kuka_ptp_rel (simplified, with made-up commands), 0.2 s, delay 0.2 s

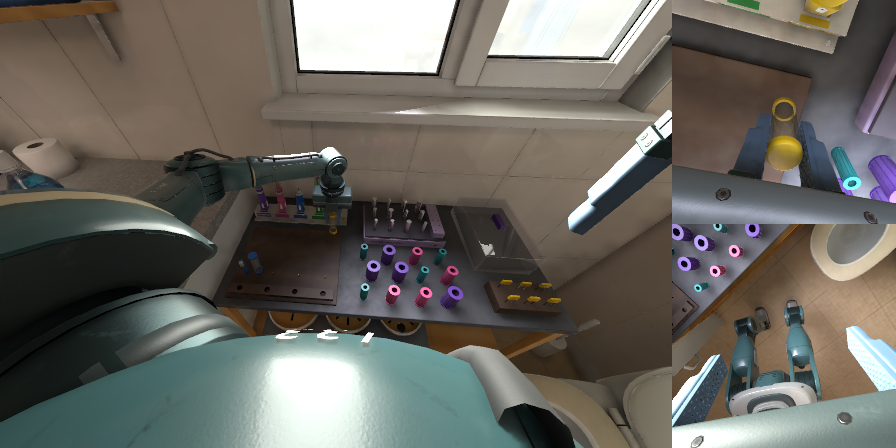R joints 133 39 -95 113 -51 98 -105, 328 -129 468, 0 0 -100, 0 -100 0, 110. L joints 63 48 -77 78 74 -80 58, 517 316 90, 0 0 -100, 47 -88 0, 25. Torso joints 445. Base. Head 32 47. Camera 97 42 605, 58 36 -73, 53 -85 0

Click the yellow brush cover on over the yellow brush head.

L: PTP_REL {A1 4.25, A2 -0.98, A3 1.89, A4 -2.65, A5 1.24, A6 -5.10, A7 -2.14}
L: GRIP(21.4)
